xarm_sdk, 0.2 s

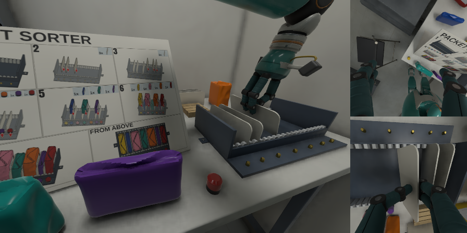R 239 -458 89, 16 10 -98, 44 88 16, 0, tips 0 -1 139, 12 10 148, -12 11 148. L 508 169 357, 0 0 -100, 0 -100 0, 126, tips 0 75 145, 12 -74 147, -12 -74 147. Base. Head -45 24. Camera 171 -65 204, 65 -64 -41, -71 -71 0
right.set_servo_cartesian([239.0, -457.7, 88.6, 170.6, 5.5, 152.8])
right.set_gripper_position(0)
right.move_thumb(0.0, -0.6, 139.2)
right.move_index(11.5, 10.0, 147.8)
right.move_middle(-11.5, 10.6, 147.7)
left.set_servo_cartesian([507.9, 169.2, 357.3, 179.8, -0.2, 0.2])
left.set_gripper_position(850)
left.move_thumb(0.0, 75.1, 145.4)
left.move_index(11.5, -74.1, 146.5)
left.move_middle(-11.5, -74.1, 146.5)
base.move(0.0, 0.0, 0.0)
head.move(-44.9, 24.1)

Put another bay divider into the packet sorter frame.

right.set_servo_cartesian([233.6, -455.0, 77.6, 170.6, 7.1, 152.8])
right.move_thumb(0.0, 16.3, 130.2)
right.move_index(11.5, -15.3, 134.4)
right.move_middle(-11.5, -16.5, 132.5)
left.set_servo_cartesian([507.5, 169.1, 357.0, 179.8, -0.2, 0.2])
base.move(-0.1, 0.1, 0.0)
